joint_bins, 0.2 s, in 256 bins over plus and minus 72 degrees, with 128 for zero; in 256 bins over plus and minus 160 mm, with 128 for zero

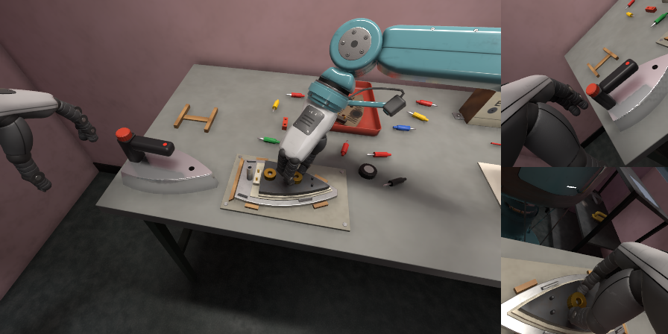R joints 113 39 -102 97 130 -71 -76, 473 -122 849, -1 -2 -100, -56 83 -1, 8, tips 13 30 124, 16 62 125, 7 44 68. L joints 96 70 -61 134 75 -81 45, 480 245 938, 0 0 -100, -96 29 0, 84, tips 15 3 124, 24 -96 125, 7 -97 125. Torso joints 159. Base. Camera 213 -8 1204, 63 -7 -77, -10 -99 0

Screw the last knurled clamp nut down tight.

136 139 118 147 115 157 170 0 129 128 128 128 128 128 128 128 127 128 128 128 128 128 128 128 223 128 128 128 128 128 128 128 128 128 128 128 128 128
